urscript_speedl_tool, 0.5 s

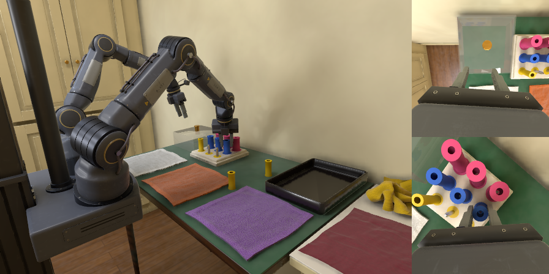R 71 339 1090, 5 94 34, 99 0 -14, 32. L -138 234 1312, 22 97 14, 54 0 -84, 53. Base. Camera 412, -2 27 96, 100 7 0

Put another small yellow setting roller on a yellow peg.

speedl(in_tool([0.001, 0.000, -0.004, 0.00, 0.00, 0.00]), a=5) # right
rq_move(147) # right
speedl(in_tool([0.000, 0.000, 0.000, 0.00, 0.00, 0.00]), a=5) # left
rq_move(132) # left
set_base([0.000, 0.000, 0.000])
